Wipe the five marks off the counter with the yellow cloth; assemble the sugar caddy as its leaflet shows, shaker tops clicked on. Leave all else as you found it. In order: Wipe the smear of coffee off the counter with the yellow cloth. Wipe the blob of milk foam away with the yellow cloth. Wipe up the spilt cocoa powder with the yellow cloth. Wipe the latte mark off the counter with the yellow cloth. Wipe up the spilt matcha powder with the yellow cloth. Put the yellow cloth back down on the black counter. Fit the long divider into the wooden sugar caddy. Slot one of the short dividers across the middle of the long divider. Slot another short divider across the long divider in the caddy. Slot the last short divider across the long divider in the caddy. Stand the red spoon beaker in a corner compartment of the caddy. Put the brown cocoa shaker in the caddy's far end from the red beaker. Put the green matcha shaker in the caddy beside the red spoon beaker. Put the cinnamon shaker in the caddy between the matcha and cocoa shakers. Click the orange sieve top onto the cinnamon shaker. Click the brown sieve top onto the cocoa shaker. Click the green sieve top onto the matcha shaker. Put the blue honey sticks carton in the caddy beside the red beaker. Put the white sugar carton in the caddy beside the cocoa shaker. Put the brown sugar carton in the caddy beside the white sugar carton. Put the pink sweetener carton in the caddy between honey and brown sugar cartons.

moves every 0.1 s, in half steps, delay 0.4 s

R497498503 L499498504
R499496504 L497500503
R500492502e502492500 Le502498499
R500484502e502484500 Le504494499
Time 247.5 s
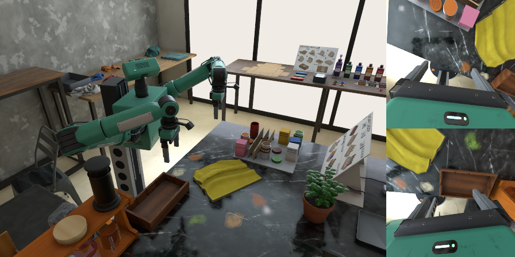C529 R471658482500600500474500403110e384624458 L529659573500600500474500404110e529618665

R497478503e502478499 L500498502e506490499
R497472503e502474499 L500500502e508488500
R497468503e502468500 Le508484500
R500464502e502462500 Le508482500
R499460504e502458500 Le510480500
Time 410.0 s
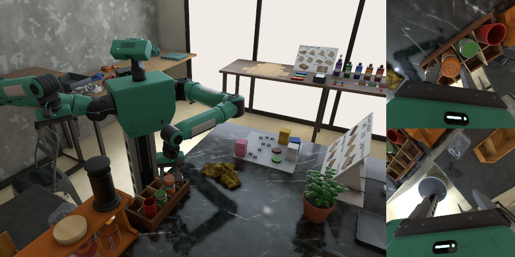C529 R371628465500600500413500450110e293595510 L468687470487599496404487476051e542629536

L500502502502500484500
L503502505502500482500
L505502505503500486500
hold
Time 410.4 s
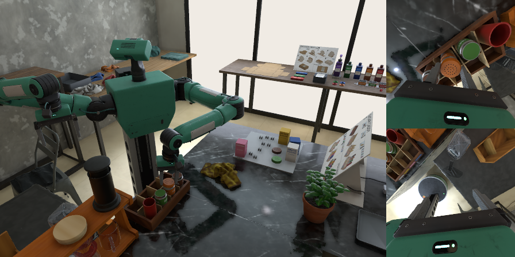C529 R371628465500600500413500450110e293595510 L467690470489599497404488476051e542631536

hold
L501506502
L501516502
L500522502
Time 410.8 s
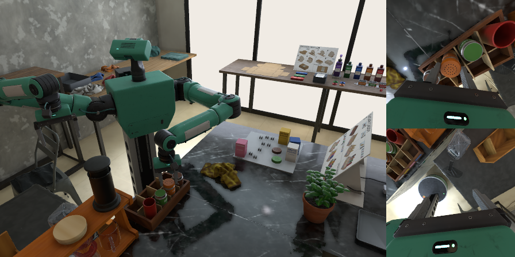C529 R371628464500600500413500450110e293595510 L467691470499600499403499476051e538629533

L500526502
L501526502
hold
hold
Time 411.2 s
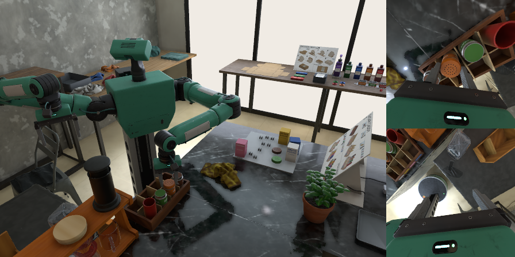C529 R371628465500600500413500450110e293595510 L468692470499600498403498476051e537629532

hold
L501514504
L501502504
L501492504
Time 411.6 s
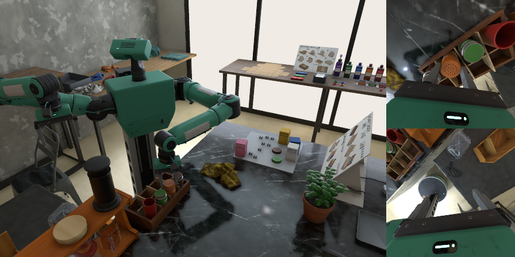C529 R371628465500600500413500450110e293595509 L468692470499600498403498476051e537629532

L501484504
L501482504
hold
hold
hold
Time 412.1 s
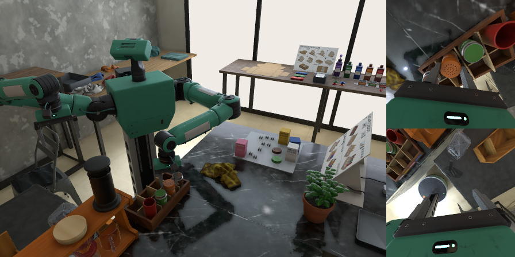C529 R371629464500600501413500450110e293595510 L468692470499600499403499476051e537629532

L501508502
L501514502500500500510
L501510502500500500506
hold
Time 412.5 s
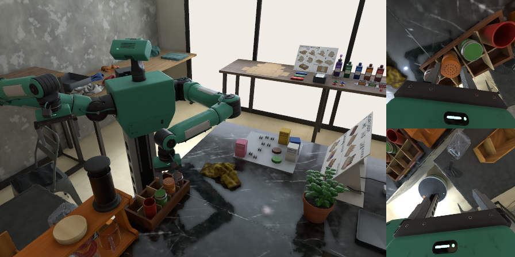C529 R371628465500600500413500450110e293595510 L468690470499600499403499476051e537628533

hold
hold
hold
L501494504
